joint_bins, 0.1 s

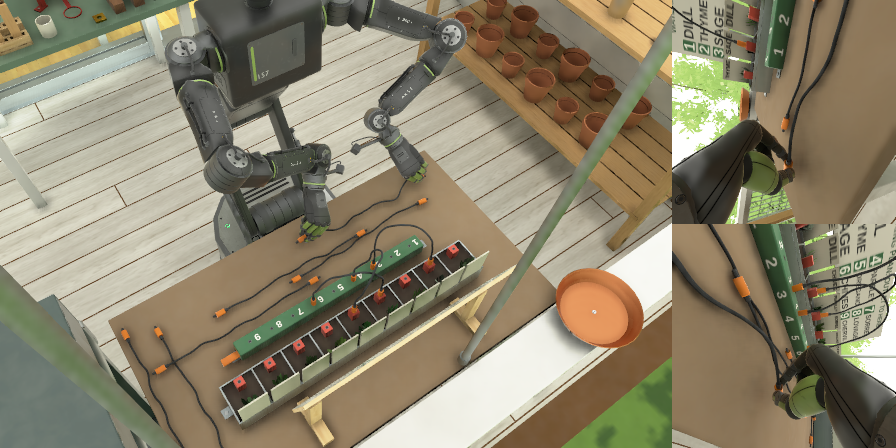R joints 83 14 -122 107 40 -102 94, 432 -127 840, 2 -59 -80, 100 0 2, 1, tips 16 36 124, 16 59 126, 7 45 63, -10 44 55, -22 42 50. L joints 77 48 -121 122 10 -85 71, 429 266 827, 16 57 -80, -97 26 -1, 1, tips 14 -35 124, 16 -58 126, 7 -43 68, -10 -40 60, -21 -40 54. Torso joints 442. Base. Camera 1141 -537 2206, -43 31 -85, 55 83 3

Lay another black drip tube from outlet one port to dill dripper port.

131 133 129 134 127 137 134 0 128 128 128 128 128 128 128 128 128 128 128 128 128 128 128 130 134 131 130 134 140 129 0 128 128 128 128 128 128 128 128 128 128 127 127 128 127 127 129 128 128 128
